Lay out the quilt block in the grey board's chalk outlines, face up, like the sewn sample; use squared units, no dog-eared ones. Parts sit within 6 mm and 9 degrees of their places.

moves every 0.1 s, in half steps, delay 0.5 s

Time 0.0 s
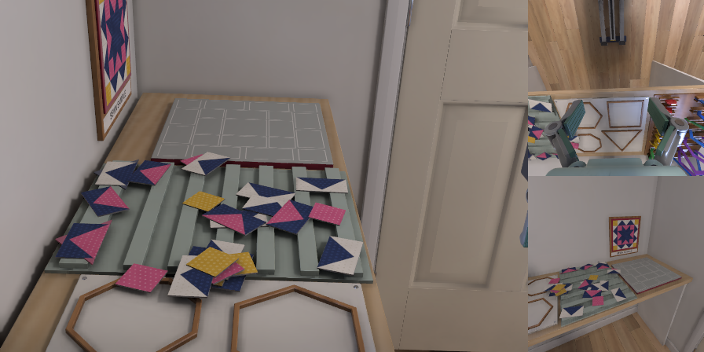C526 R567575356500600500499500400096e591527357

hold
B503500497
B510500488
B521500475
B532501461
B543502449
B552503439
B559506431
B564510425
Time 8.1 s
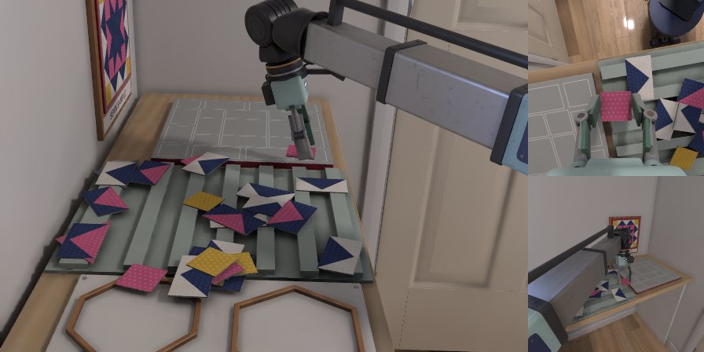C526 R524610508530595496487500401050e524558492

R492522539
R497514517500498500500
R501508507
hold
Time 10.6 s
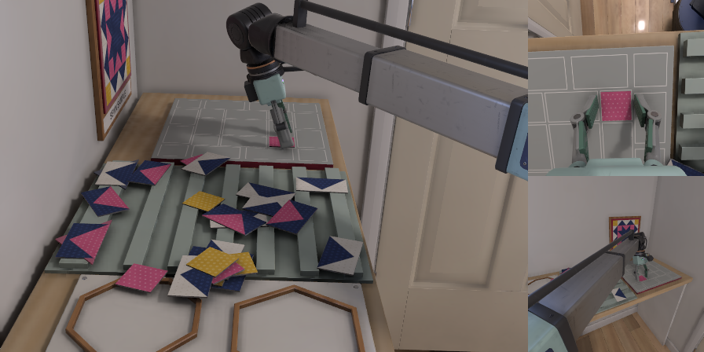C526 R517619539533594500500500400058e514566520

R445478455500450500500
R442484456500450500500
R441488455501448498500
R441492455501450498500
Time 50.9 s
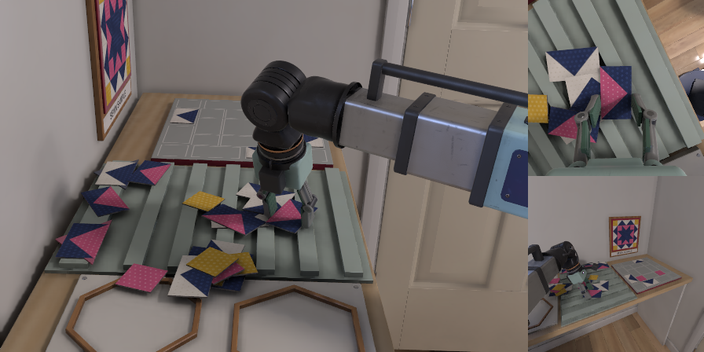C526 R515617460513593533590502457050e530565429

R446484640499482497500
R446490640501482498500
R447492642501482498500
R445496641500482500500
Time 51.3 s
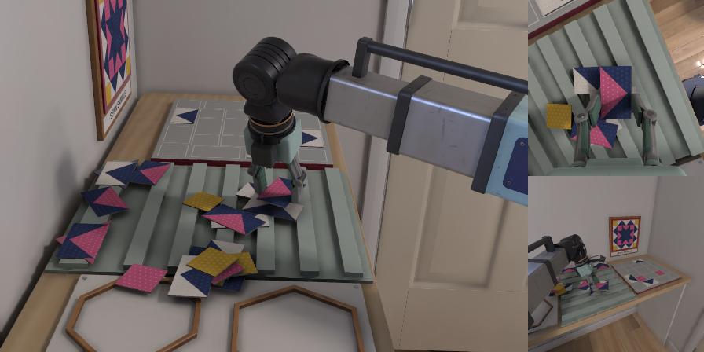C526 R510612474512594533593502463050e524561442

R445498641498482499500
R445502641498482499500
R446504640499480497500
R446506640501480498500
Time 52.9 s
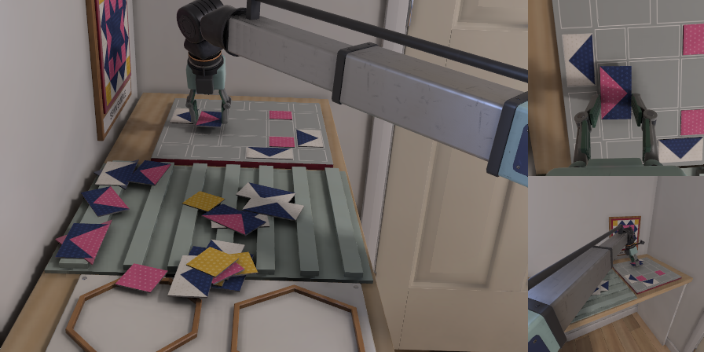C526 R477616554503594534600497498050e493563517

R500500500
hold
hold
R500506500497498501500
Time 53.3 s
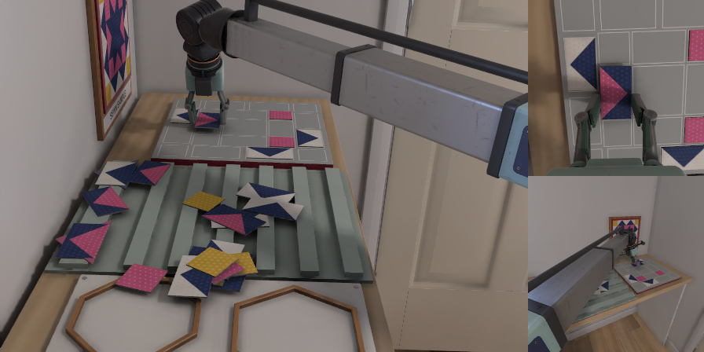C526 R477617555502594534600498500050e493564518

R500512500497496501500
R501514498497496501500
R498512499497496501510
R499506497499498502508
R500504500
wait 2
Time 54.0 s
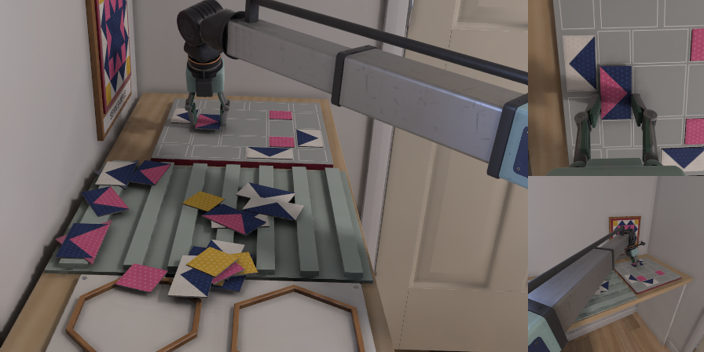C526 R477618555502594533600498501050e493565519

R500500500
hold
hold
hold
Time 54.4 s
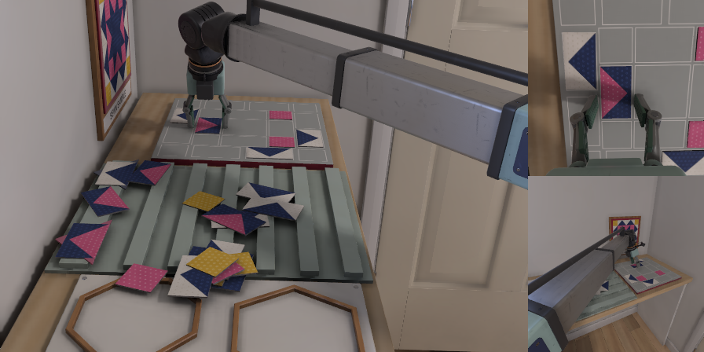C526 R477619555501595532600499502058e494566519

hold
R504488493500504500500
R507478483500510500500
R513470468500520500500
R519470454500528500500
R527472440500538500500
R532476428499544502500
R535480423499550502500
R536484421499550502500
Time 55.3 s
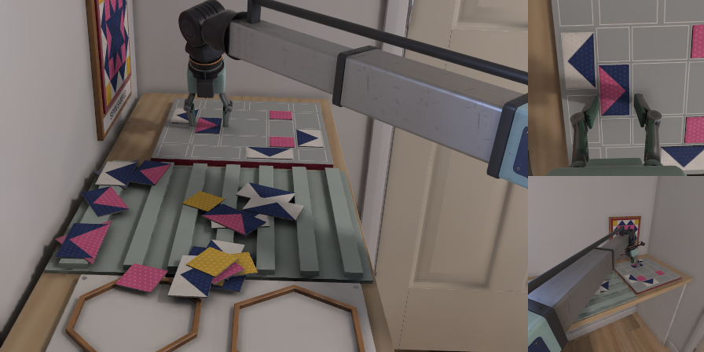C526 R478616553502595532600499498058e494563517

R534488420500550500500
R537490420500550500500
R536492421500550500500
R534492420499550502500
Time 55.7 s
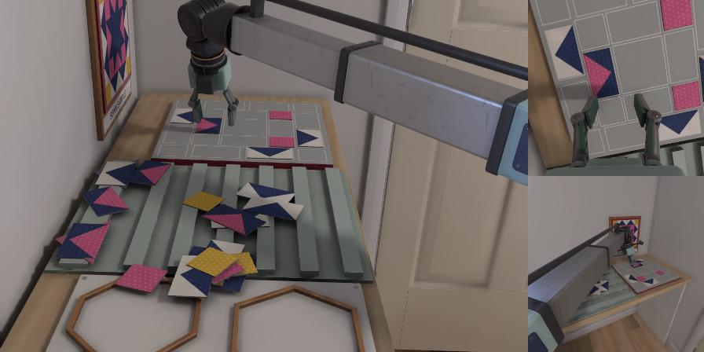C526 R483612543508595531597499475058e496560508

R534492420499550502500
R535494419499552502500
R535496419500552500500
R535498419500550500500
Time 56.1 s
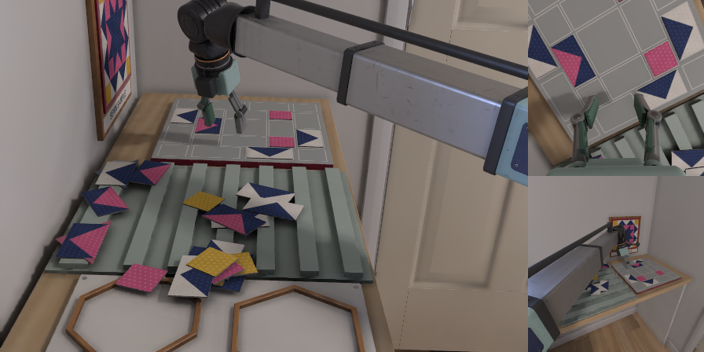C526 R489610530516595528586500450058e498558497

R534498420500550500500
R535500419499550502500
R535500419499550502500
R535502419499550502500
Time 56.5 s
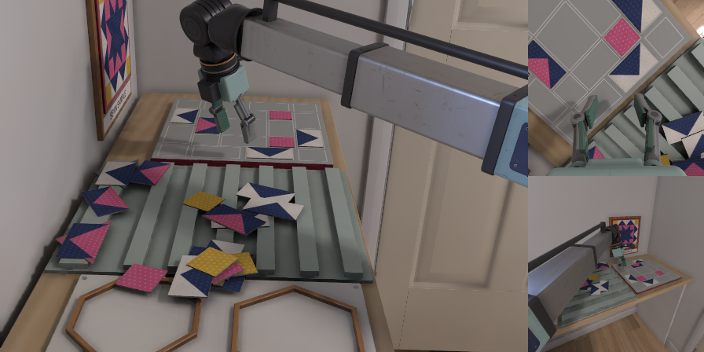C526 R494609517522595522569501427058e500557488

R534502420500550500500
R534502420500550500500
R534504420500550500500
R535504419500550500500
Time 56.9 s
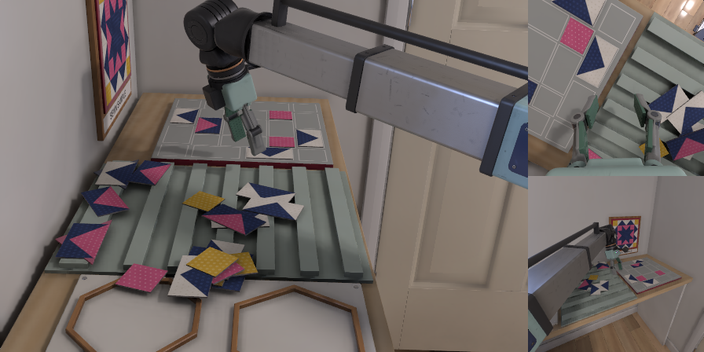C526 R500609504527595515546501411058e504557480

R535506419500552500500
R534508420500552500500
R534510420500552500500
R533512422500548500500
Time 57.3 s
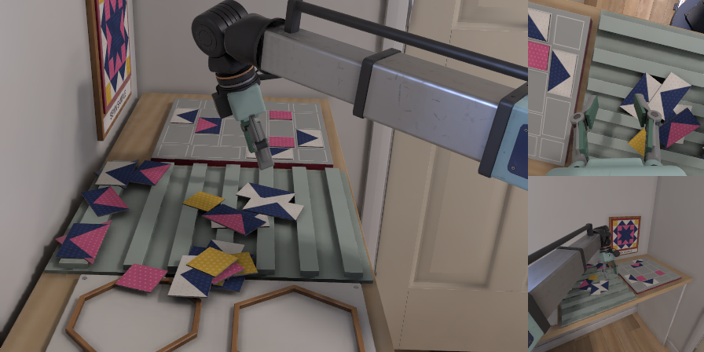C526 R505609493529595509523502403058e507557473

R529514429500544500500
R525516440500536500500
R518516457500526500500
R510514474500516500500
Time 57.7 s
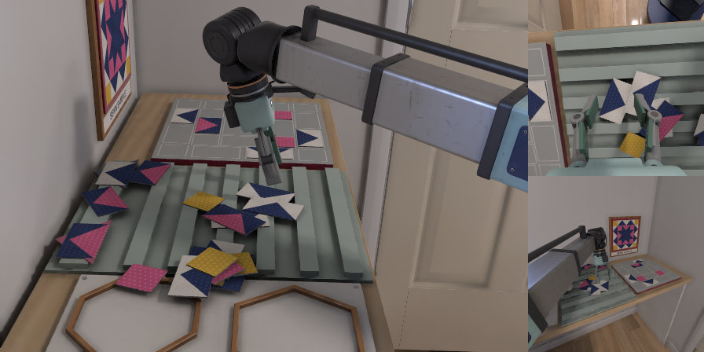C526 R511611478530595499491502400058e514558464

R505510487
R501506494500504500500
R501504498
hold
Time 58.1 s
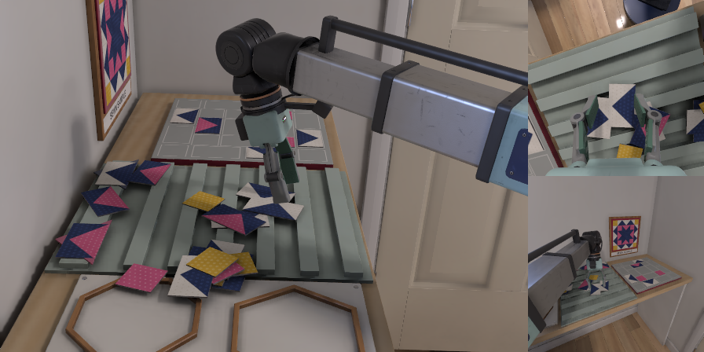C526 R516613468529595493470503405058e519561457

hold
hold
hold
R502508501
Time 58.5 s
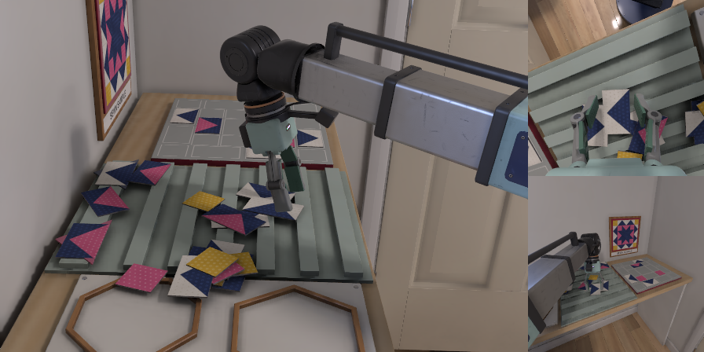C526 R516614466529595492466503406058e520562456

R502516501
R502522501
R502522501
R500518500
R500512500
hold
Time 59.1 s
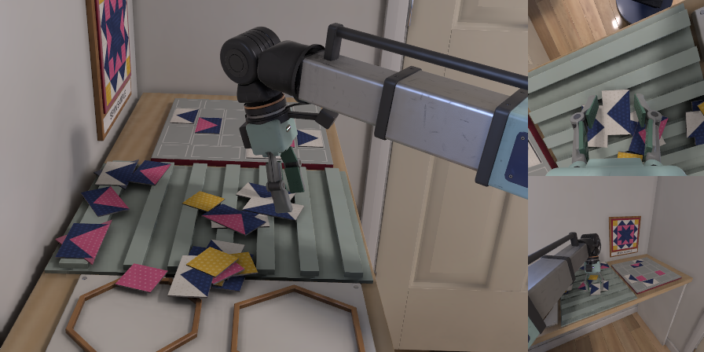C526 R516615466529595492466503406058e520562456

hold
hold
R501500498499500502488
hold
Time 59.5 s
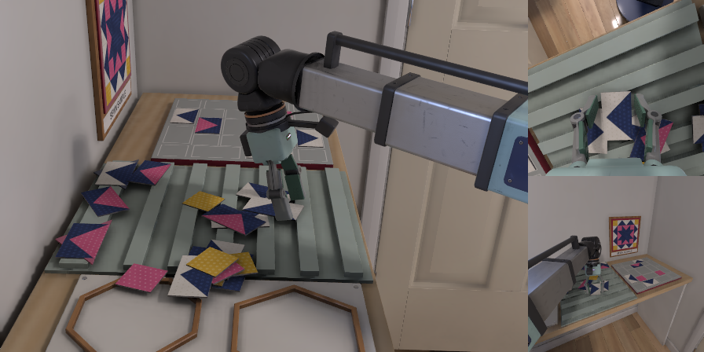C526 R517618466529595492466503406058e520565456

hold
hold
hold
hold
R501488510500502500500
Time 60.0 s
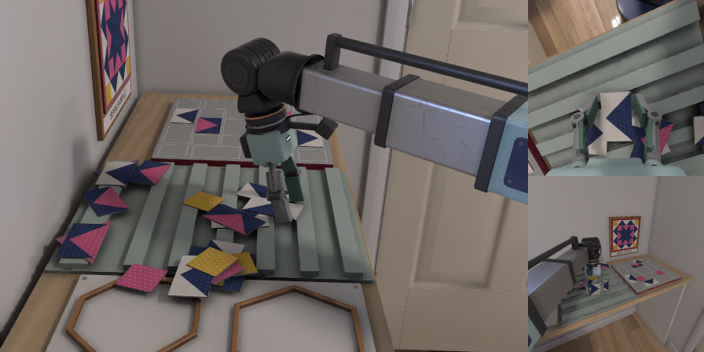C526 R517619466529595492466502406058e520566456

R503476523500508500500
R508466551500518500500
R511466578500528500500
R516470606500538500500
R518474625500546500500
R521478636500550500500
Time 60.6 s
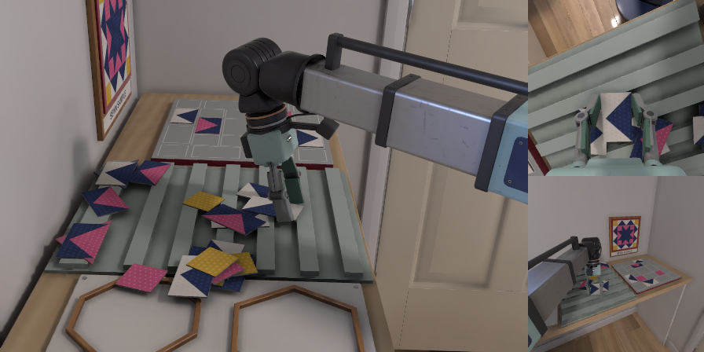C526 R517619466528595492466502406050e521565456

R521484641500550500500
R521490641500550500500
R521492641500552500500
R521496641500552500500
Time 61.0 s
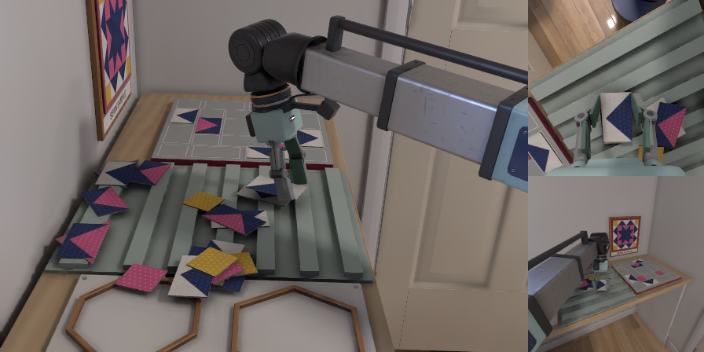C526 R518613477527596488454502411050e522561467

R521498641500552500500
R521502641501552498500
R521502641501552498500
R521506641502552501500
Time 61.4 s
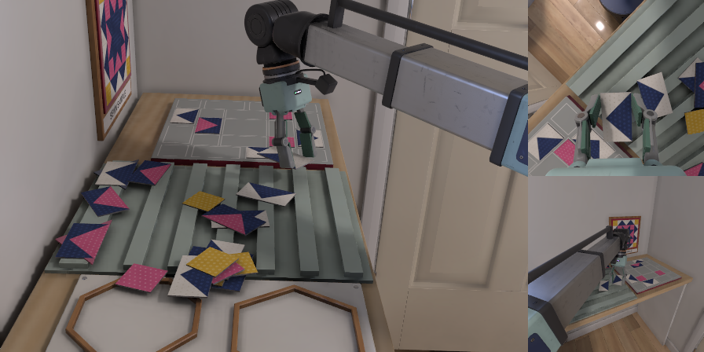C526 R521610502522595480429501429050e526558498

R521508641502550501500
R521512641502550501500
R520516638500550500500
R518522623500546500500
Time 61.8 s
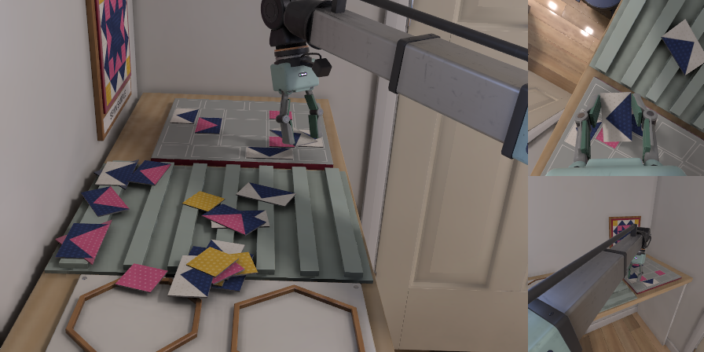C526 R524610524516595474412502453050e531558522

R515524603500538500500
R511524570502526501500
R506520542502516501500
R503514520
